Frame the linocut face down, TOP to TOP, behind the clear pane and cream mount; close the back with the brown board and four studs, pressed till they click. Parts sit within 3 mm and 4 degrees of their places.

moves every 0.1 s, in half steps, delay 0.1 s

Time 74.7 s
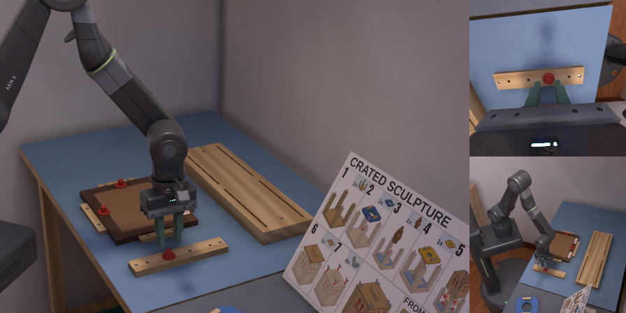C526 R469714587501600500412501453028e422576593

R498512500
R498524500
R498528500
R496524499500500500472
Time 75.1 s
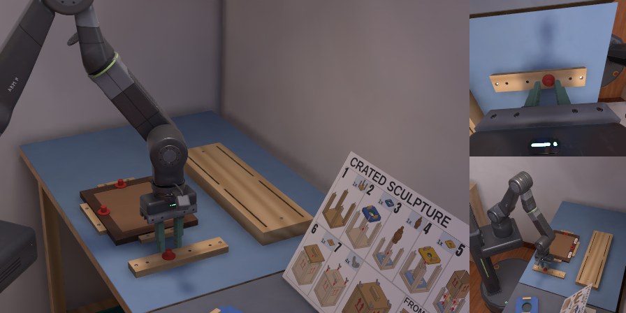C526 R469718587501600500412501453028e424578594

R496516499
R498508500
hold
hold
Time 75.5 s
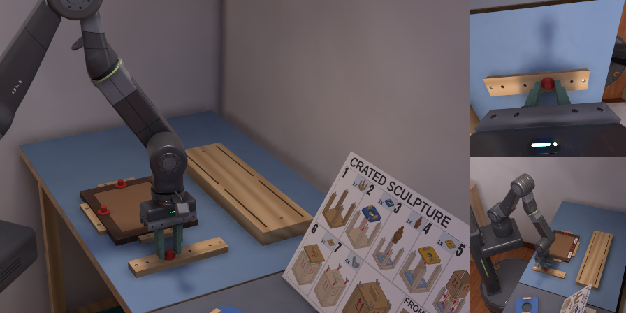C526 R469721586500600500412501453028e427580594

hold
R498500502
hold
hold
hold
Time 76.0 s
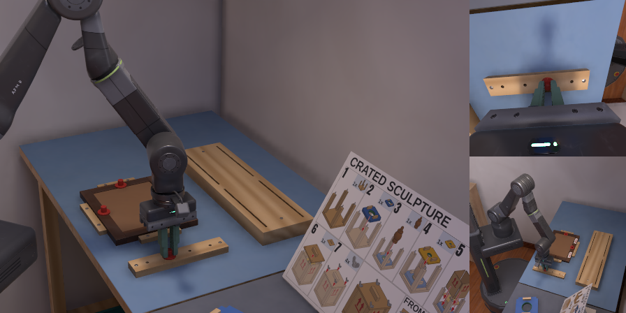C526 R469721587501600500412501453012e427580594

R498482500
R498466502
R493456515
R489458532
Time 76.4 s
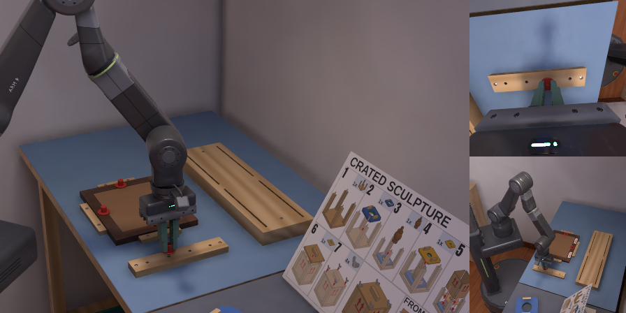C526 R469716587501600500412501453012e424578594

R480476563
R473496590
R472510596
R474516586
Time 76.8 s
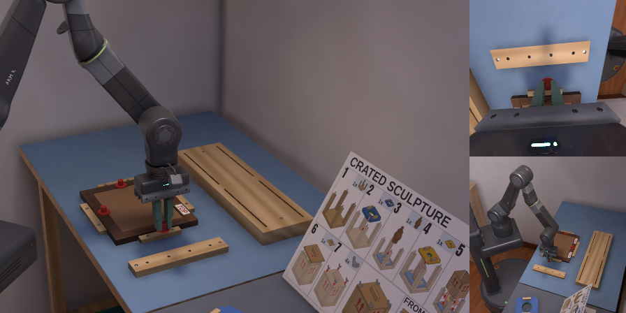C526 R465713602501600500412501453012e417574601

R481516561
R486512538
R492506517
hold
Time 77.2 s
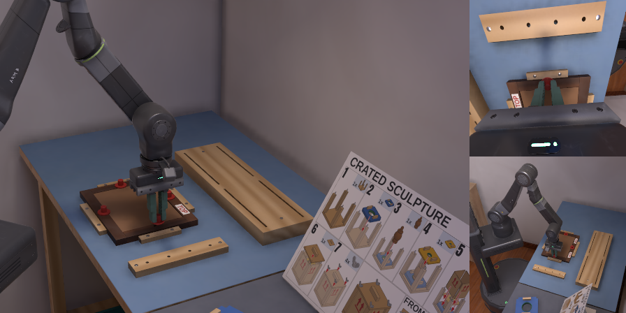C526 R461716614500600500412500453012e416576610

hold
R498498500
hold
R495500505
R491504514
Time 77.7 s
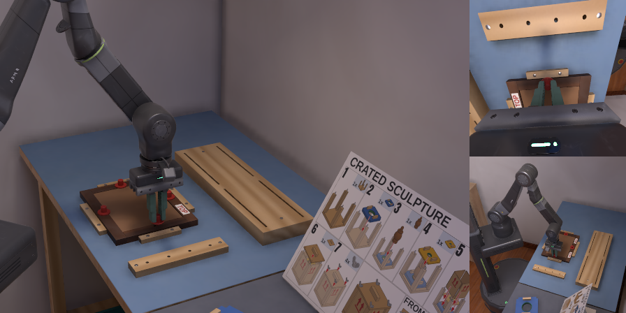C526 R461716615501600500412501453012e416576610

R488506518
R491506514
R494506507
R498508502
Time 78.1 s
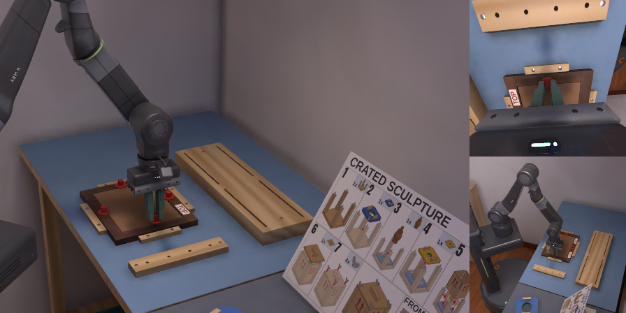C526 R459717618501600500412501453012e416577612

R498510500
R498510500
R498506500
R498502500
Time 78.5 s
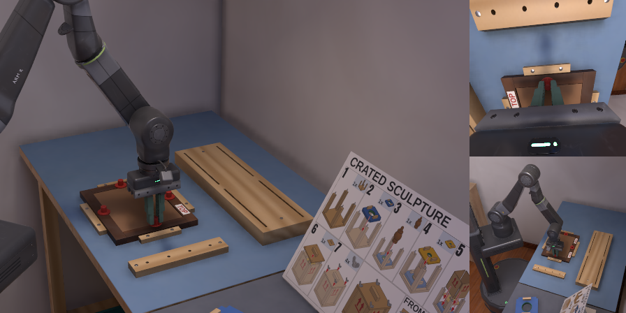C526 R459720618500600500412501453012e417578613

hold
hold
R498508500
R498518500
R498520500
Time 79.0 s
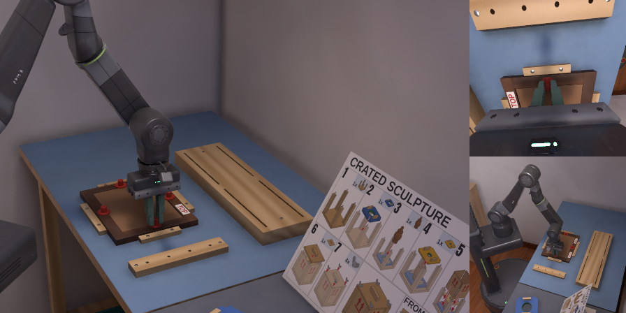C526 R459721618501600500412501453012e418579614

R498524500
R498526500
R498524500
R498514500
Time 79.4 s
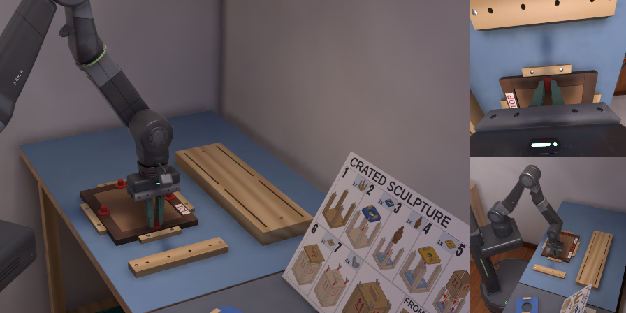C526 R459721618501600500412501453012e419580614

R498506500
R498498500
R498492500
R498490500
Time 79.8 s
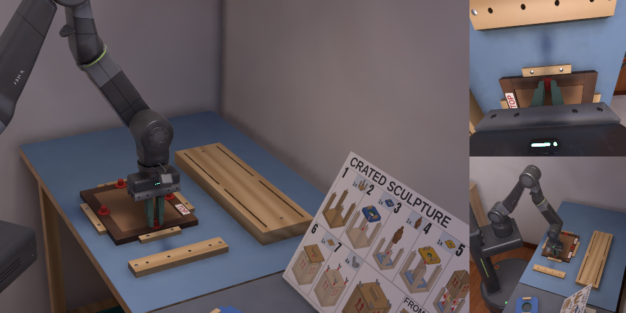C526 R459721618500600500412501453012e418580614

hold
hold
hold
R498500502
R498504502502500500516
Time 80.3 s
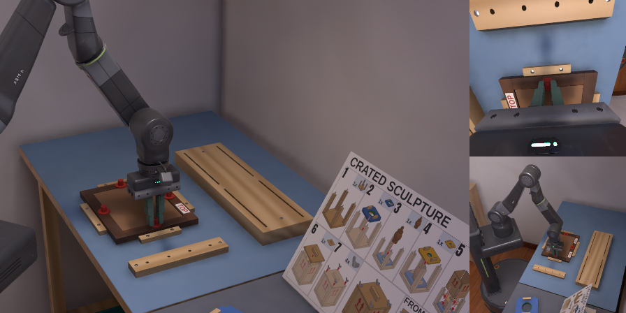C526 R459721618501600500412501453012e418579614

R498504500
R498500500500500500500
hold
hold
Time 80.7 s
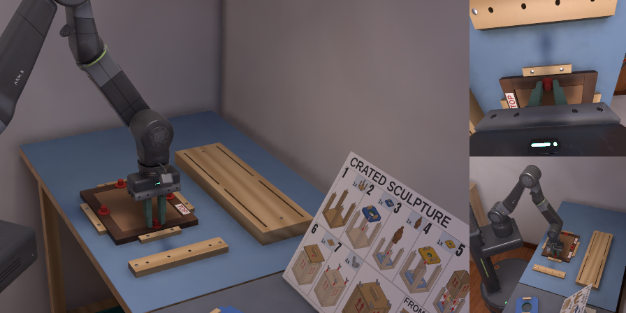C526 R459721618500600500412501453028e418580614

hold
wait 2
R498484500
R498468500
R496456499
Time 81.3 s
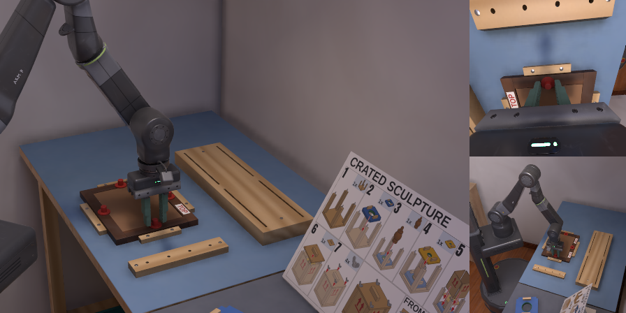C526 R459719618500600500412500453028e417579614

R496448497
R491430496
R483416492
R474418488
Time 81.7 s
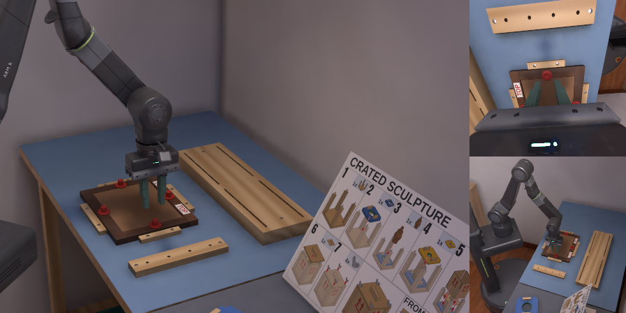C526 R458706618501600500412501453028e409572609

R470430486
R476450489
R483468492
R491486496
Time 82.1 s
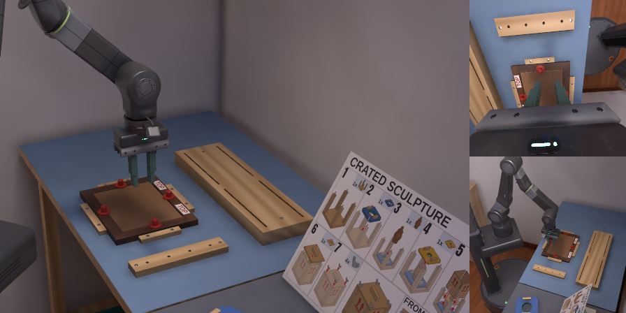C526 R453692615501600500412501453028e395564601

hold
hold
hold
hold
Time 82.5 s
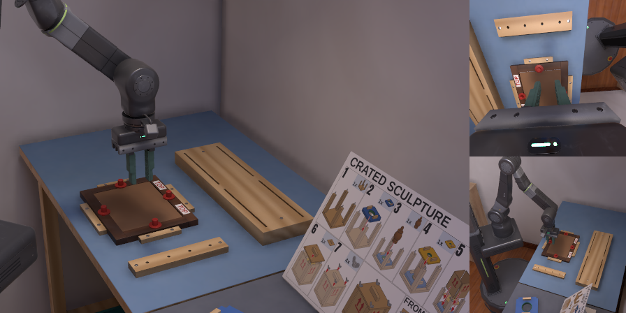C526 R452692615501600500412501453028e393563600

hold
hold
hold
hold
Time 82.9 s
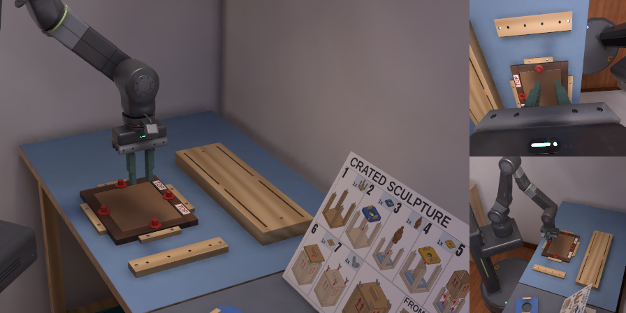C526 R452692615500600500412500453028e393563600

R498498500
hold
hold
hold
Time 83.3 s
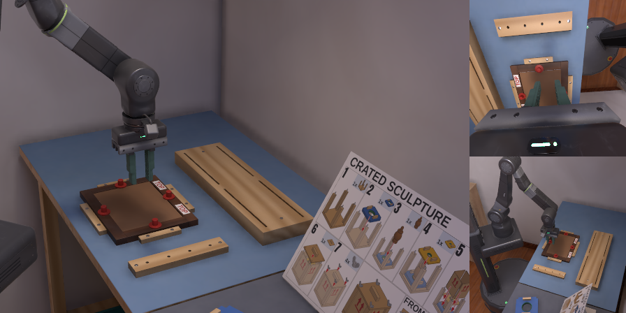C526 R452692615500600500412500453028e393563600

done
